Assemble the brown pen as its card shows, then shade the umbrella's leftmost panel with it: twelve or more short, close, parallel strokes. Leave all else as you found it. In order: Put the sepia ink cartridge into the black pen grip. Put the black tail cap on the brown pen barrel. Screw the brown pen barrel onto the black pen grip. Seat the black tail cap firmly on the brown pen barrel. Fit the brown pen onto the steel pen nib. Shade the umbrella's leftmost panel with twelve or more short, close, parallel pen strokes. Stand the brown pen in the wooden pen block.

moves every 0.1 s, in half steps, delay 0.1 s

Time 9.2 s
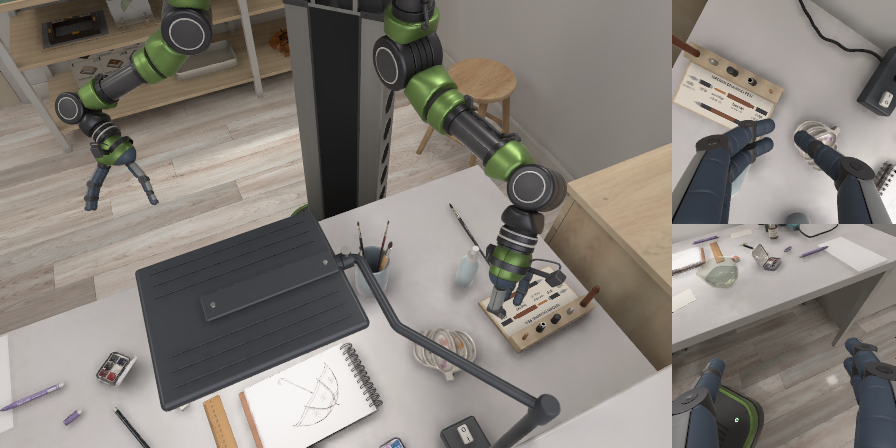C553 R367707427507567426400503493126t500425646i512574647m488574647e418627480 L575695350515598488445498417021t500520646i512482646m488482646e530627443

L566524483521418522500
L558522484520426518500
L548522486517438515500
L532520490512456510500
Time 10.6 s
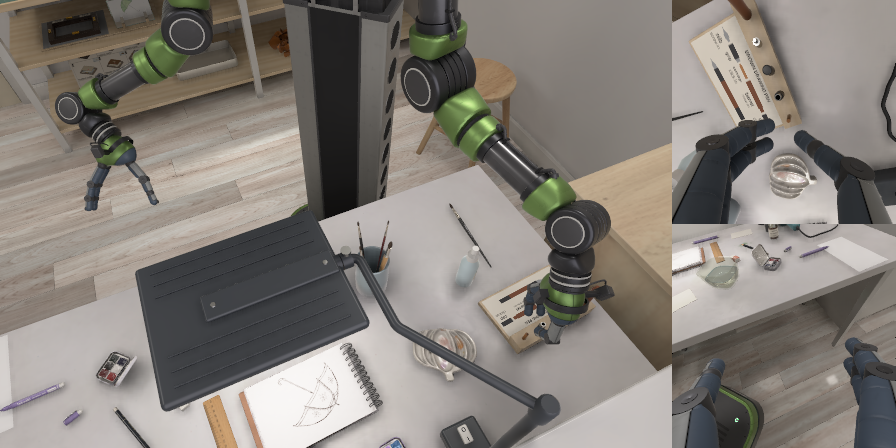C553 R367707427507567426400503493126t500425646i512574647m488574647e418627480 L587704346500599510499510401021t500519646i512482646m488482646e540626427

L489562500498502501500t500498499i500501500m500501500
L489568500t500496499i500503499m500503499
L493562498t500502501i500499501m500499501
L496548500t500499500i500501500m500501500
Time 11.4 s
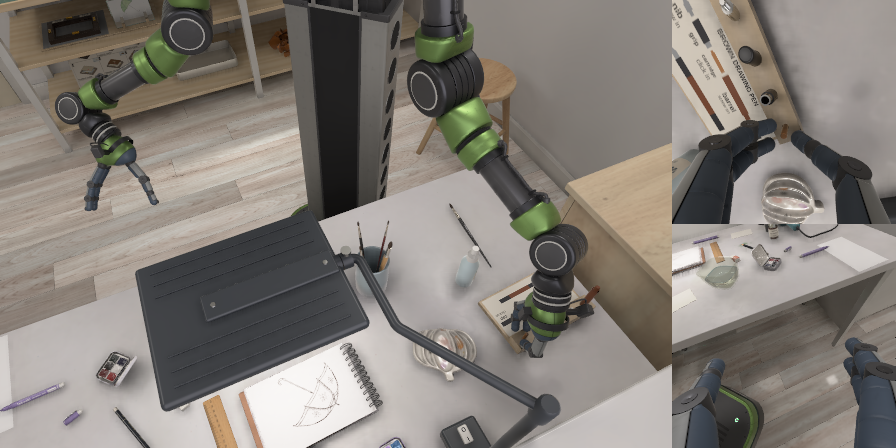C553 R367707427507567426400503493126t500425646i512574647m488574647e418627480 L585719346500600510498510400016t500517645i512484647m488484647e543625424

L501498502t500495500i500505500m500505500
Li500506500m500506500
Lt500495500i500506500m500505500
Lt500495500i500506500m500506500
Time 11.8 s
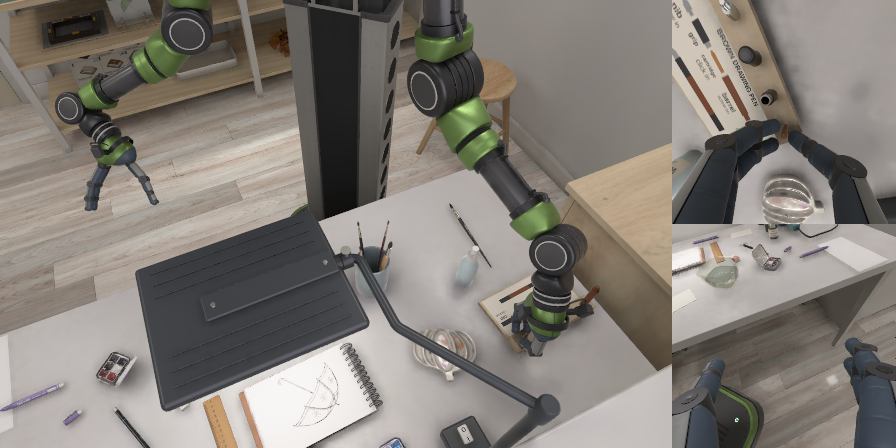C553 R367707427507567426400503493126t500425646i512574647m488574647e418627480 L585719346500600509499509400004t500511645i512490647m488490647e543625424

Lt500495500i500506500m500506500
Lt500495500i500505500m500506500
Lt500498499i500503499m500501499
Lt500496497i500505497m500502498
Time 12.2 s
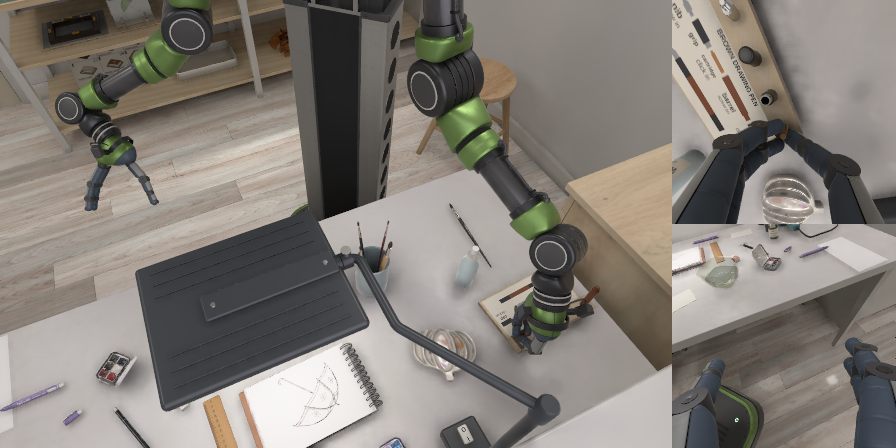C553 R367707427507567426400503493126t500425646i512574647m488574647e418627480 L585719346500600509499509400000t500509646i512492648m488495647e543625424

hold
Lt500494498i500507497m500504499
hold
hold
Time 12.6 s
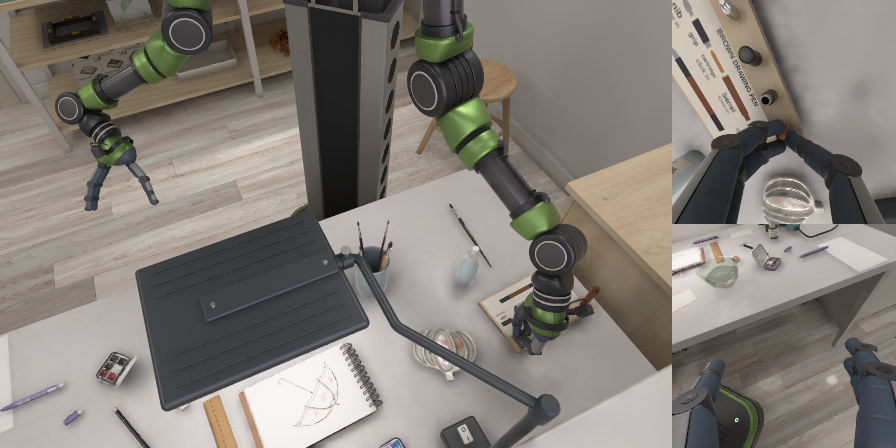C553 R367707427507567426400503493126t500425646i512574647m488574647e418627480 L585719346500600509499509400000t500508645i512492647m488497645e543625424

L501480502i500508497
L501460502
L503438503
L510428509
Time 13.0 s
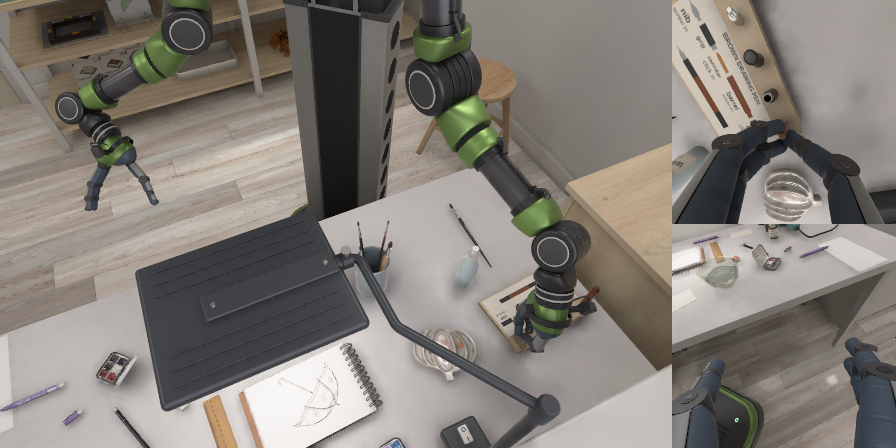C553 R367707427507567426400503493126t500425646i512574647m488574647e418627480 L586712346500600509499509400000t500508645i512492647m488497646e541626426

L528440517
L547462527
L549486526
L538498520
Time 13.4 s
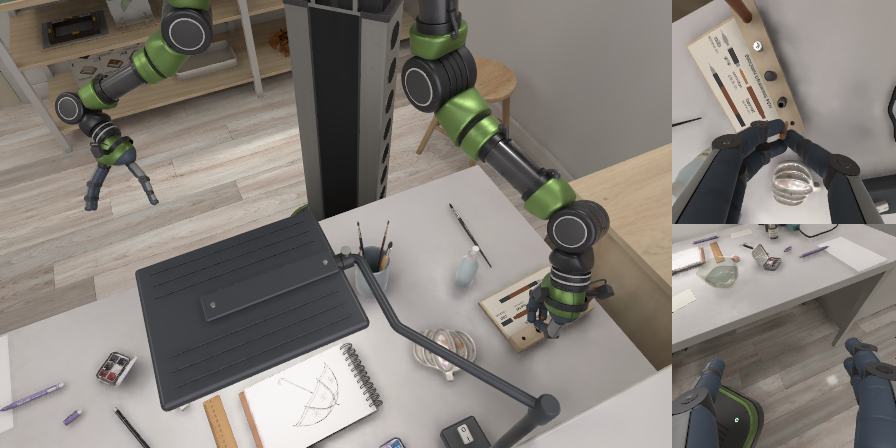C553 R367707427507567426400503493126t500425646i512574647m488574647e418627480 L592705349500600509499509400000t500508645i512492647m488497646e541626428

L521504511
L509506507
hold
L501502502
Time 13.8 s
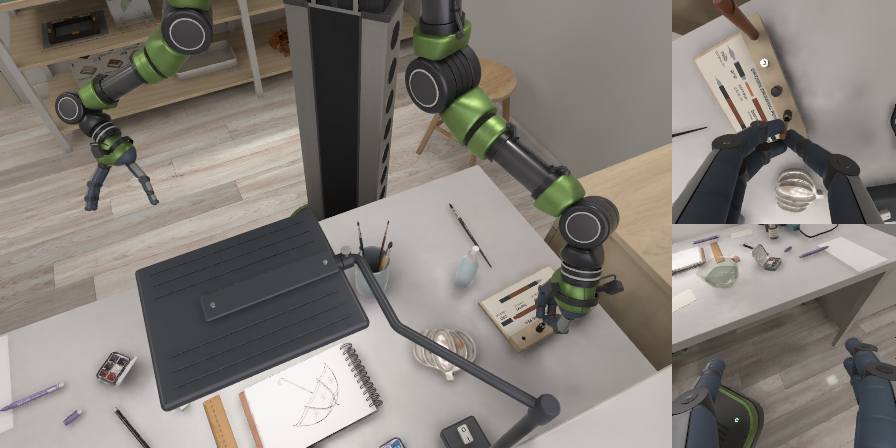C553 R367707427507567426400503493126t500425646i512574647m488574647e418627480 L594707351500600509499509400000t500508645i512492647m488497646e542626427

hold
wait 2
L500502500504502500500
L502504499509502501500
L502504499
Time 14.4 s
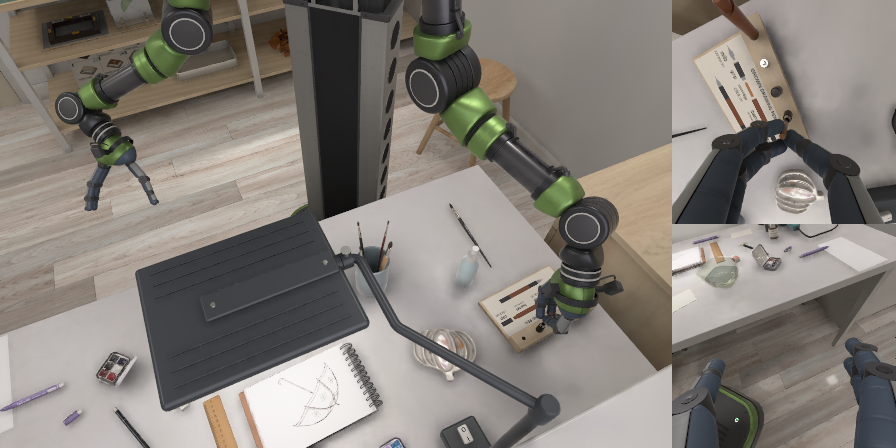C553 R367707427507567426400503493126t500425646i512574647m488574647e418627480 L595707350500599512498512401000t500508645i512492647m488497646e543626426

L500506500
L501506502
L501506502
L501506502
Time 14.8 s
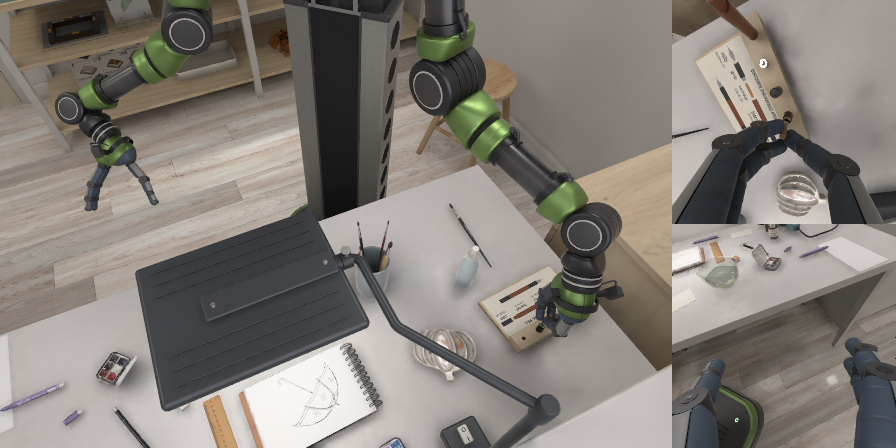C553 R367707427507567426400503493126t500425646i512574647m488574647e418627480 L595708350499599513498513401000t500508645i512492647m488497646e544625425

L501506502
hold
hold
hold
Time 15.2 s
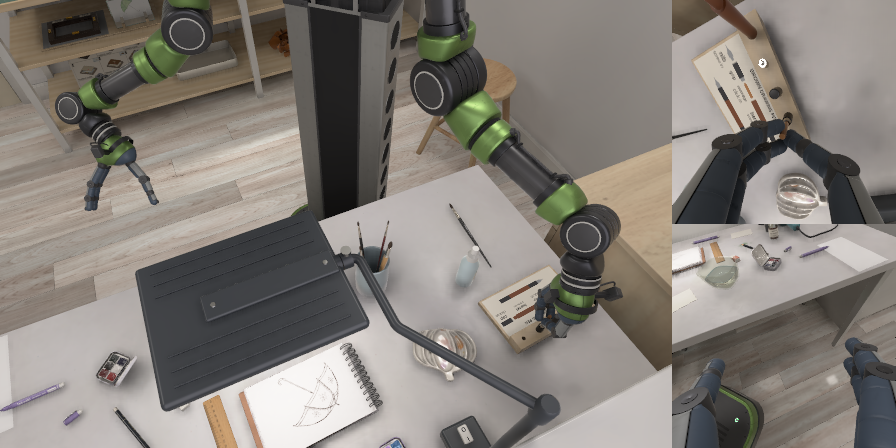C553 R367707427507567426400503493126t500425646i512574647m488574647e418627480 L595709350499599513498513401000t500507645i512492647m488497646e544625424

L499504503t500492497i500511496m500504498
L499506503t500487494i500515494m500508496
L500508504t500486493i500516493m500509496
L500510504t500486493m500508496
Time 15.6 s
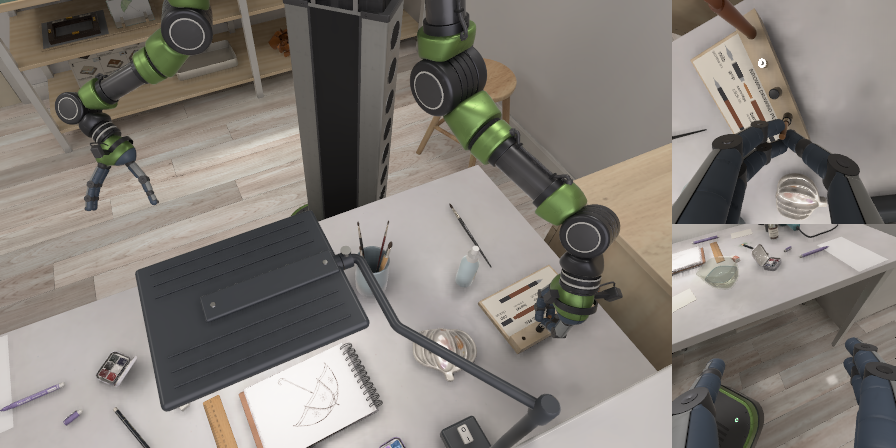C553 R367707427507567426400503493126t500425646i512574647m488574647e418627480 L595709350500599513498513401000t500506645i512492647m488499645e544625424

L500512504i500517492
L497514503
L497516503t500488494
L498516505
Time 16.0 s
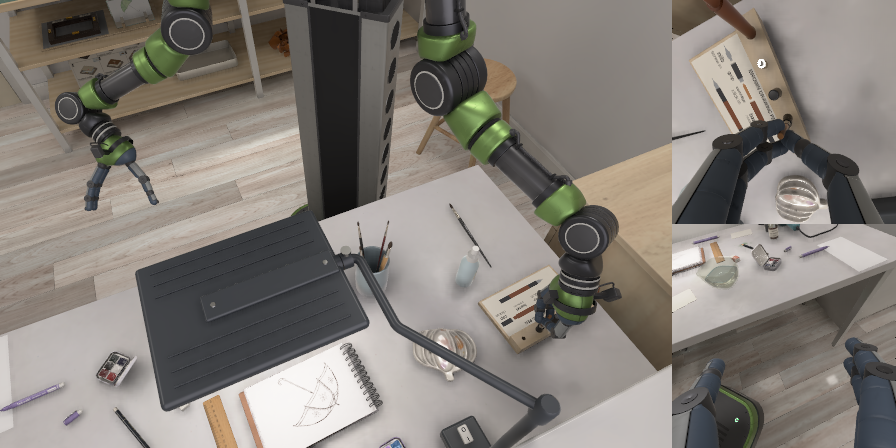C553 R367707427507567426400503493126t500425646i512574647m488574647e418627480 L595710350500599513498513401000t500505644i512492647m488499645e544625424

L498516505
hold
hold
L498506505
L498500505t500492497i500513494m500506497
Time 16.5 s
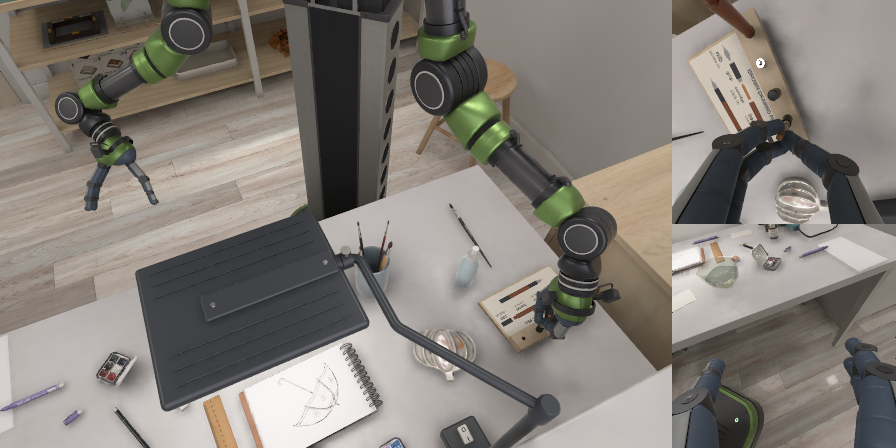C553 R367707427507567426400503493126t500425646i512574647m488574647e418627480 L595711350500599513498513401000t500505643i512492647m488499645e545625424

L498498505t500497499i500505498m500502499
Lt500501500i500499500m500499500
Lt500502500i500498500m500498500
Lt500503500i500497500m500497500
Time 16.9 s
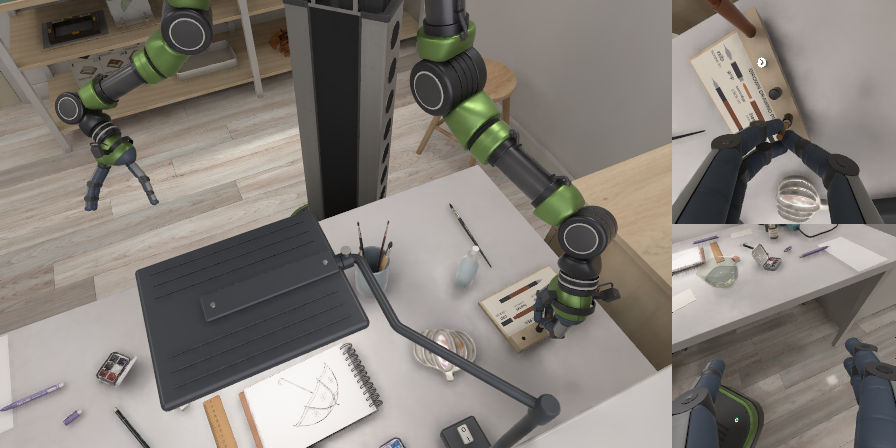C553 R367707427507567426400503493126t500425646i512574647m488574647e418627480 L594710350500599513498513401000t500507644i512490648m488498645e544625425

Lt500504500i500496500m500496500
L501500502t500509500i500491499m500488501
Lt500509501i500494499m500488501
Lm500490501
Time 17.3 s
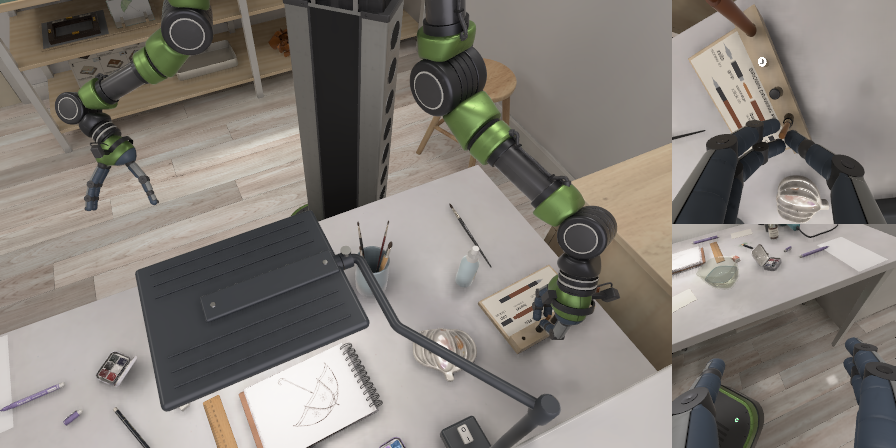C553 R367707427507567426400503493126t500425646i512574647m488574647e418627480 L594711351499599513498513401011t500514644i512483647m488489646e544625425

Lt500504501m500494501
L501496502
L501484502
L499470503
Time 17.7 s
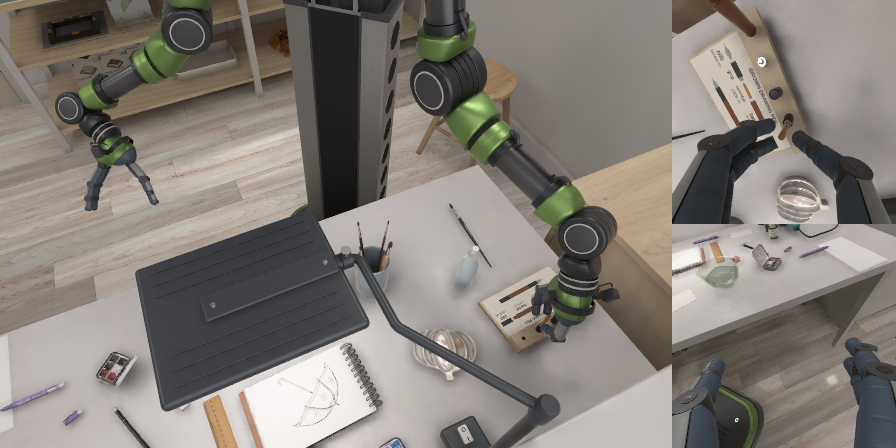C553 R367707427507567426400503493126t500425646i512574647m488574647e418627480 L594710351499599513498513401018t500518645i512482647m488484646e544625425

L501462508i500501500
L504462516497500499500
L507474523496500500500
L507486525496500500500
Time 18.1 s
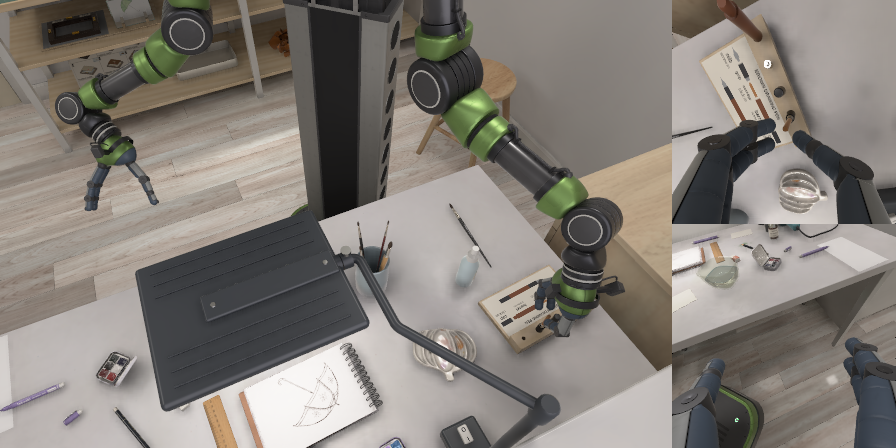C553 R367707427507567426400503493126t500425646i512574647m488574647e418627480 L595705352500599513498513401018t500518645i512483647m488483646e542626428

L507496519496500500500
L505500513
L503500507
hold
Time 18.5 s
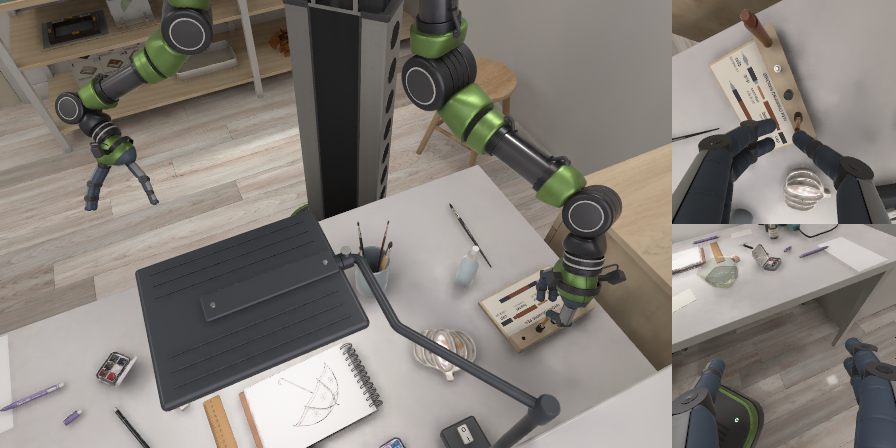C553 R367707427507567426400503493126t500425646i512574647m488574647e418627480 L596704355500599510498510401018t500518645i512483647m488483646e541626430

hold
hold
L500502506498500501500
L501504508
L501506508
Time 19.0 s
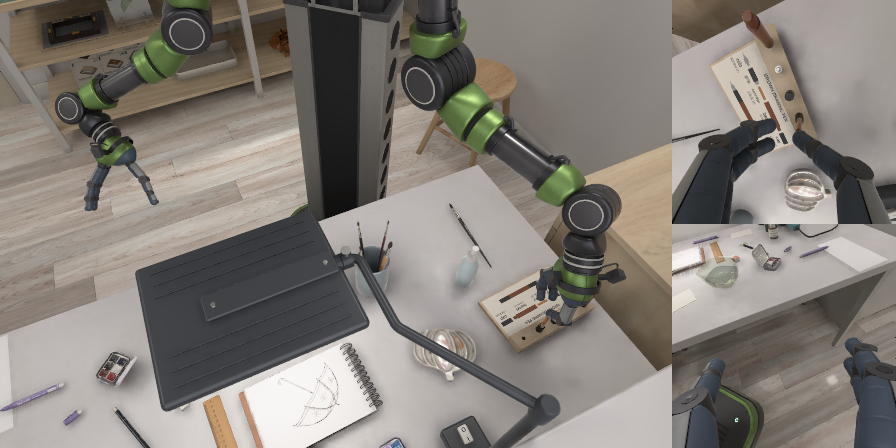C553 R367707427507567426400503493126t500425646i512574647m488574647e418627480 L596704355500600510498510401018t500518645i512483647m488483646e541626430

L500508506
L499512503
L498516501
L498518501t500503501
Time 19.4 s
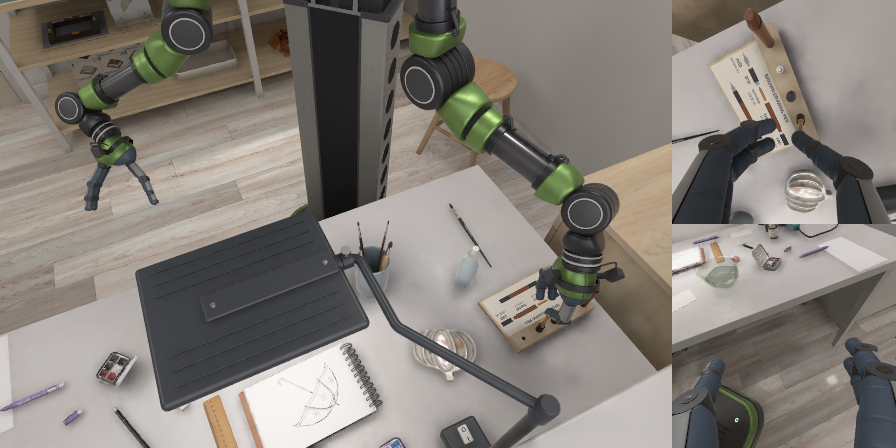C553 R367707427507567426400503493126t500425646i512574647m488574647e418627480 L596705356500600509498509400015t500515644i512483647m488483646e541626430

L497522503t500505502
L498524507
L497528508t500508504
L497530510t500511505
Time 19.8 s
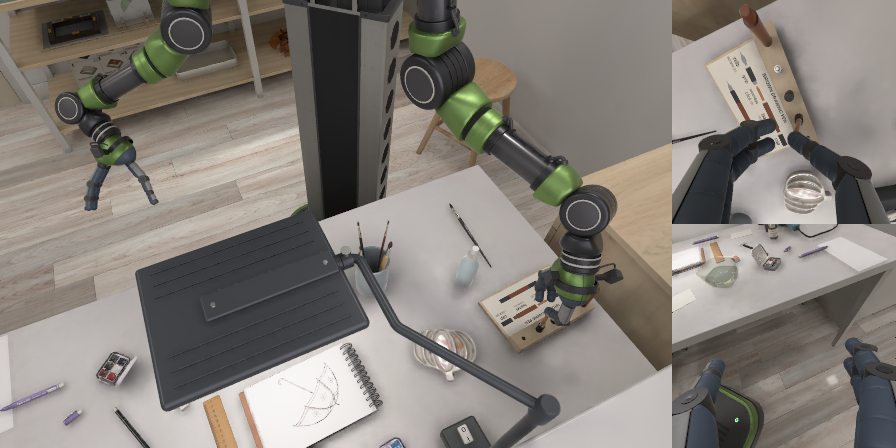C553 R366707427507567426400503493126t500425646i512574647m488574647e418627480 L596706355500600508498508400011t500511642i512483647m488483646e541626430

L497530510t500514506
L497530510t500517507
Lt500519507
Lt500521508
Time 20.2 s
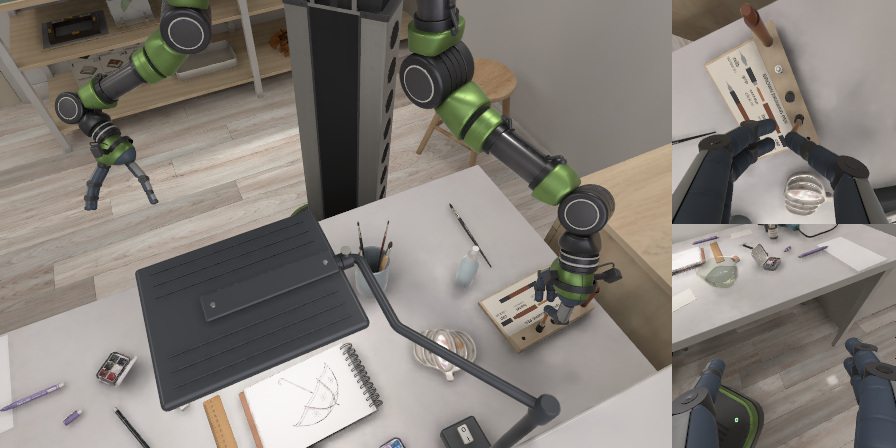C553 R366707427507566426400503493126t500425646i512574647m488574647e418627480 L596706356501600508498508400009t500509641i512483647m488483646e541626430

L497530508t500523508
Lt500524508
Lt500526508
Lt500527508
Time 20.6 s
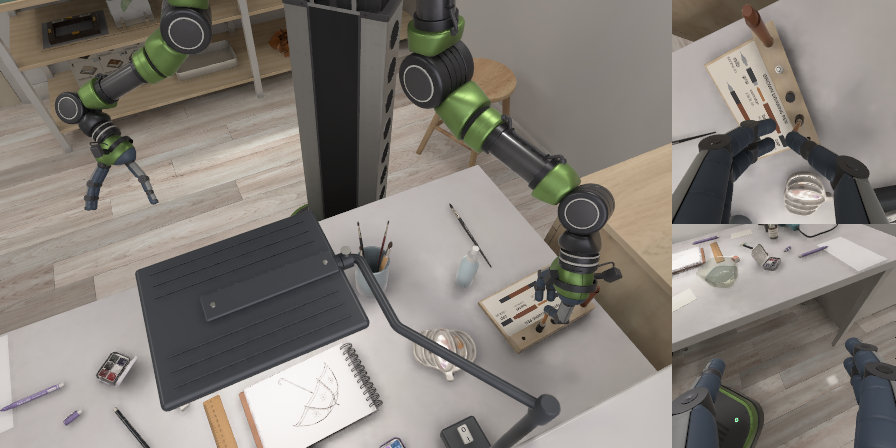C553 R366707427507566426400503493126t500425646i512574647m488574647e418627480 L596706356501600507498507400011t500511643i512483647m488483646e541626430

L496536506t500528508
L496540506t500527507
L496544506t500526506
Lt500527506
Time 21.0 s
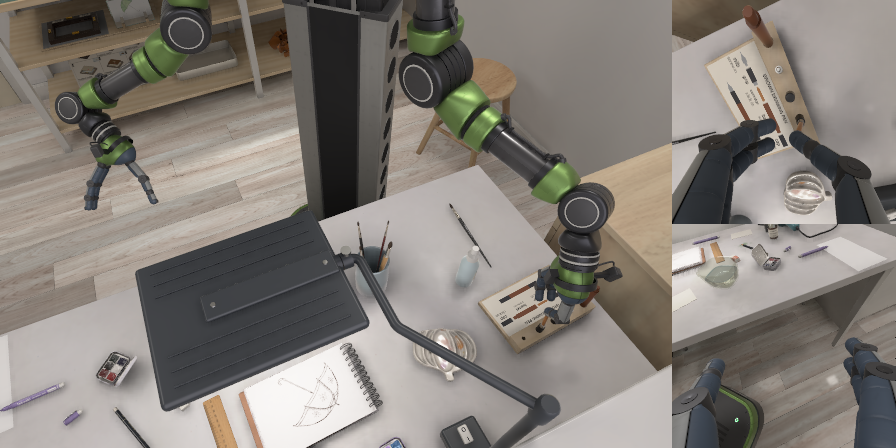C553 R366707427507566426400503493126t500425646i512574647m488574647e418627480 L596705356501600507498507400014t500515644i512483647m488483646e541626430

hold
Lt500527506
hold
hold
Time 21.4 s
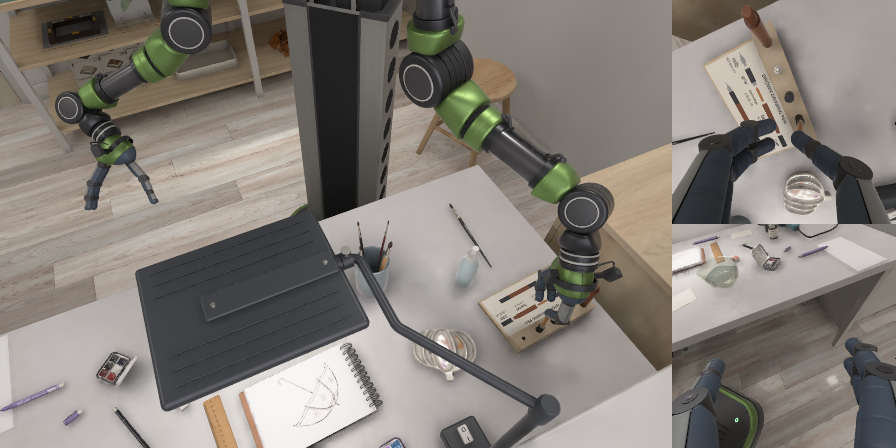C553 R366707427507566426400503493126t500425646i512574647m488574647e419627480 L596706356501600506498506400021t500521646i512483647m488483646e541626430

hold
L496526506t500517503
R503498497 L498516505t500514503
L501506502t500510502
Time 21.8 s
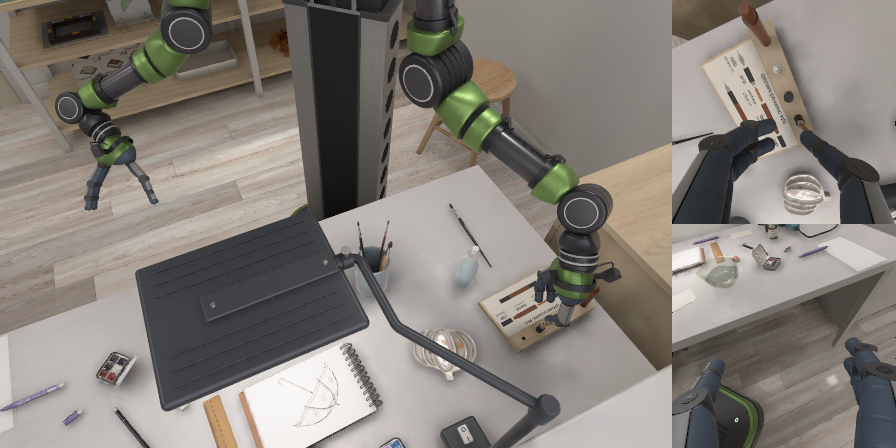C553 R366707427507566426400503493126t500425646i512574647m488574647e418627480 L596706356500600506498506400029t500529648i512483647m488483646e540627431

L504492499i500498500m500497500
L509472496t500491498
L515464501504500499500t500485497i500498500m500498500
L529478502505500496500t500485496
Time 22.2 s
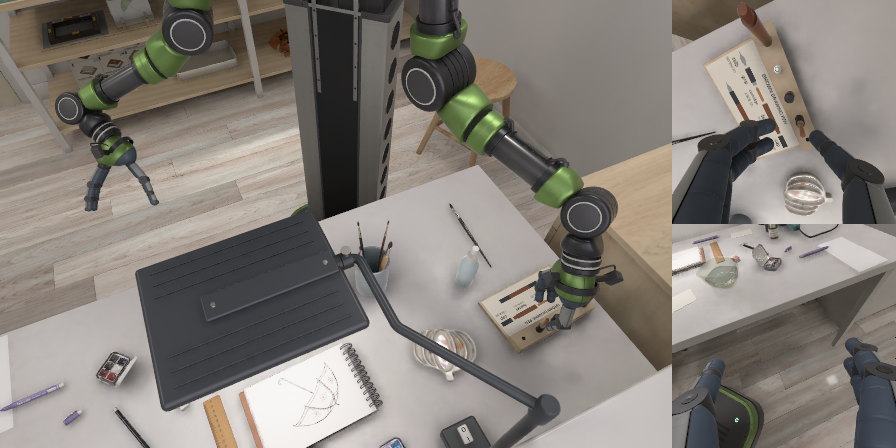C553 R367707426507567426400503493126t500425646i512574647m488574647e418627480 L597705355500600509498509400035t500533649i512482647m488481646e541627430

L543500501507500495500t500490497
L539524500507500495500
L525538499
L511538500
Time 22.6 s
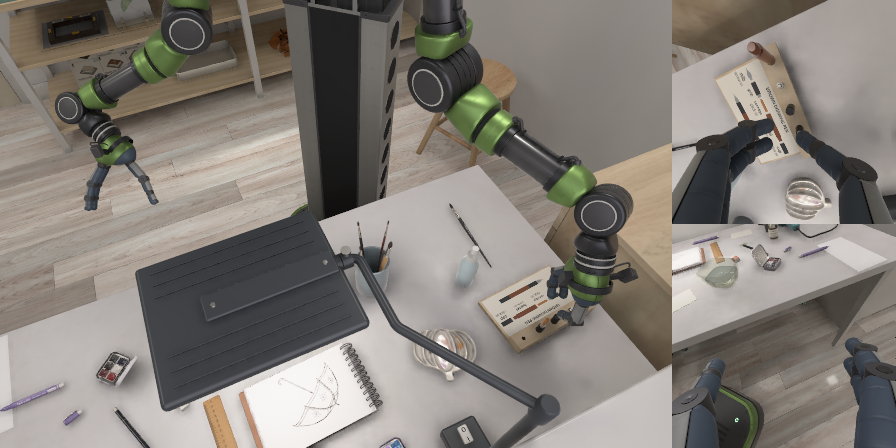C553 R367707427507567426400503493126t500425646i512574647m488574647e418627480 L602705355502599513498513401023t500521645i512481647m488481646e545625426

L503530501
L501518502500500500500
L499510503
hold
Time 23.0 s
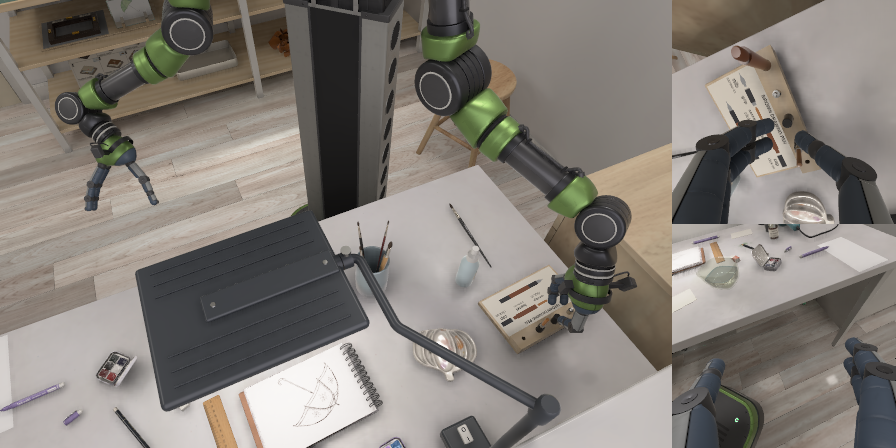C553 R367707427507567426400503493126t500425646i512574647m488574647e418627480 L603710355502599514498514401023t500521645i512481647m488481646e546625425

hold
hold
hold
L498518501
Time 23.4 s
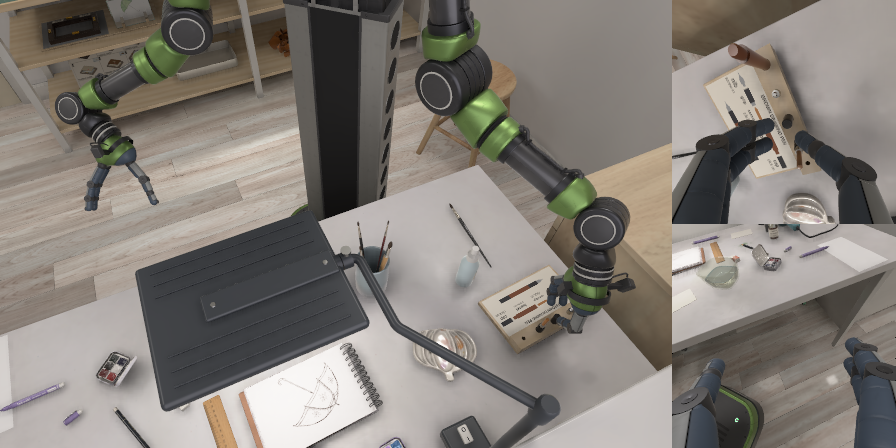C553 R367707427507567426400503493126t500425646i512574647m488574647e418627480 L603711355502599514498514401023t500521645i512481647m488481646e546625425

L498536501
L498546501
L500542500
L500526500
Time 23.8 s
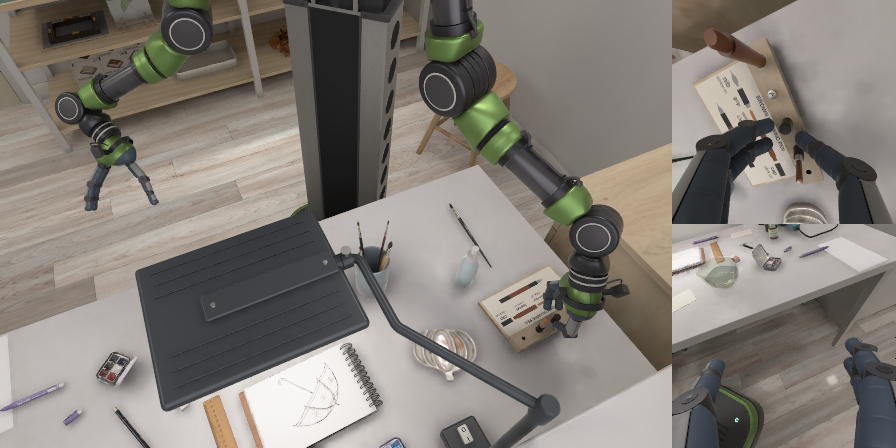C553 R367707427507567426400503493126t500425646i512574647m488574647e418627480 L603717355502599514498514401023t500521645i512481647m488481646e548624422

L499512503
L499502503
Lt500497500i500505500m500504500
L499502503t500496500m500505500
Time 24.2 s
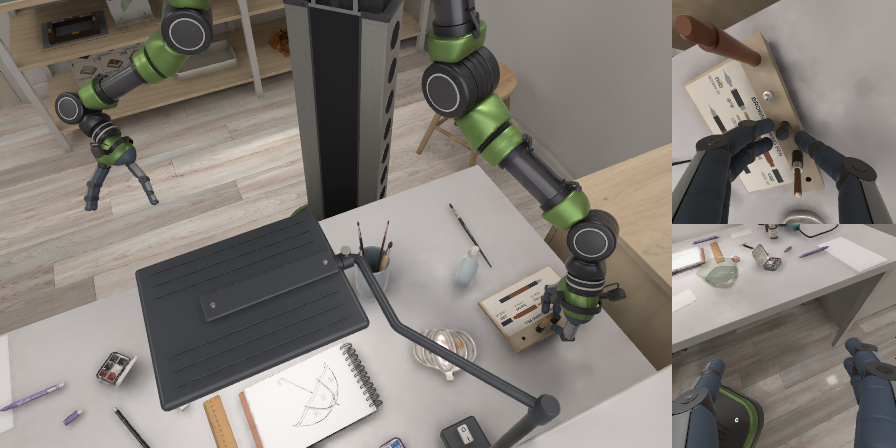C553 R367707427507567426400503493126t500425646i512574647m488574647e418627480 L603719355502599513498513401019t500519645i512483647m488482647e549624422

Li500506500
Lt500496501i500506500m500505500
Lt500496501i500506500m500505500
Lt500496500i500506499m500505500
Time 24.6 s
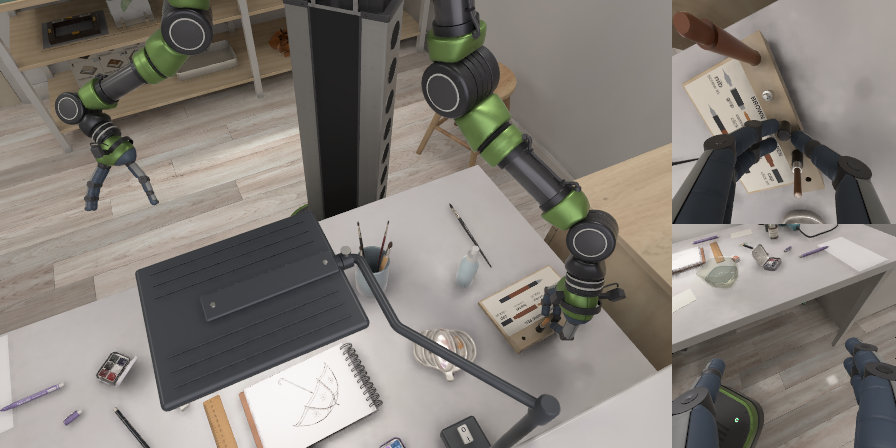C553 R367707427507567426400503493126t500425646i512574647m488574647e418627480 L603719355502599513498513401010t500515646i512488647m488487647e549624422

Lt500495500i500501499m500505500
Lt500499500m500505500
Lm500505500
Lt500499500m500501500
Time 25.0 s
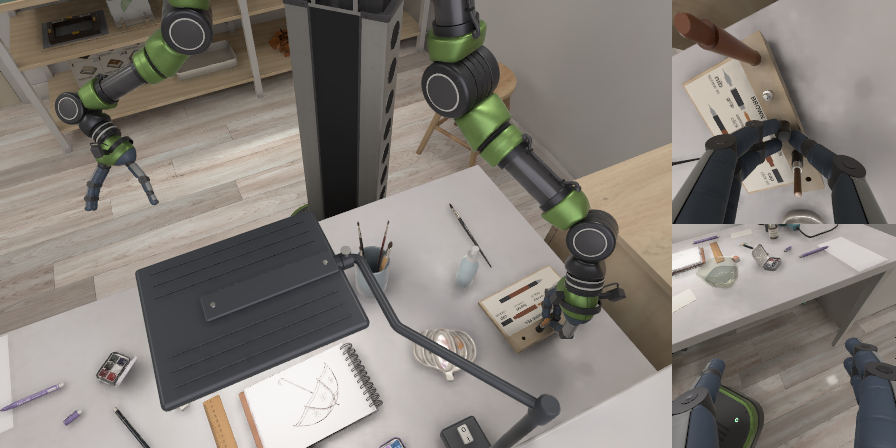C553 R367707427507567426400503493126t500425646i512574647m488574647e418627480 L603719355502599513498513401006t500513646i512487647m488493647e549624422

Lt500495499i500505499m500501499
Lt500494497i500506498m500502498
hold
Lt500495498i500507498
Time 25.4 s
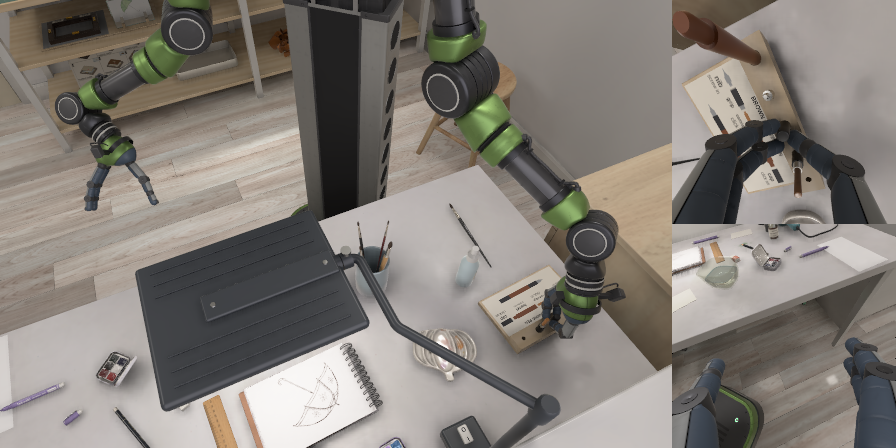C553 R367707427507567426400503493126t500425646i512574647m488574647e418627480 L603719355502599513498514401002t500511644i512487647m488495645e549624422

hold
hold
L501482502
L501462502
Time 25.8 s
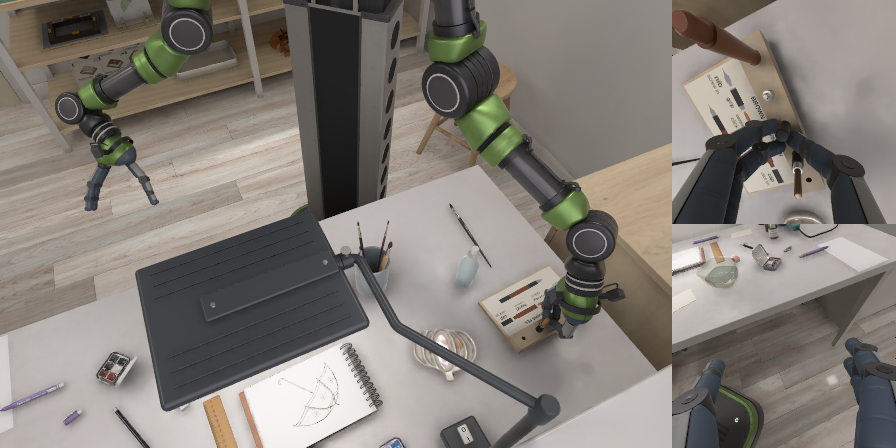C553 R367707427507567426400503493126t500425646i512574647m488574647e418627480 L603719355502599514498514401002t500510645i512487647m488495645e549624422

L501442502
L501430502
L501422502t500497499i500508497
L501420504
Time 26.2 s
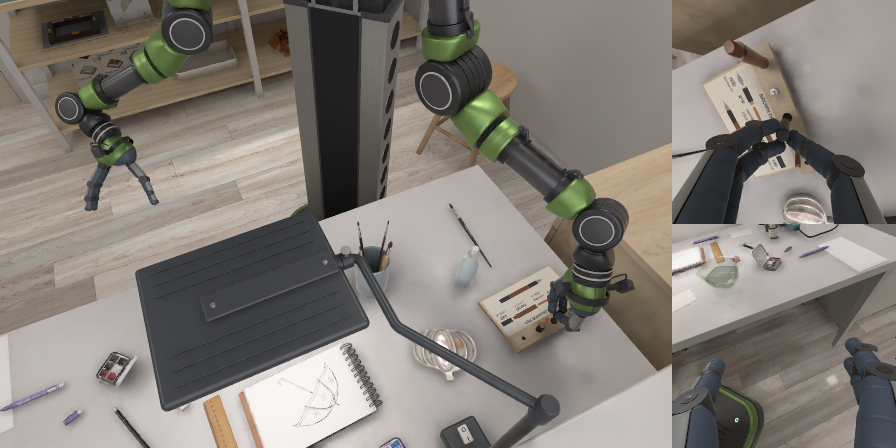C553 R367707427507567426400503493126t500425646i512574647m488574647e418627480 L603708355503599513498513401002t500510645i512487648m488495645e546625425

L507420506
L519426510
L544446526
L570470537
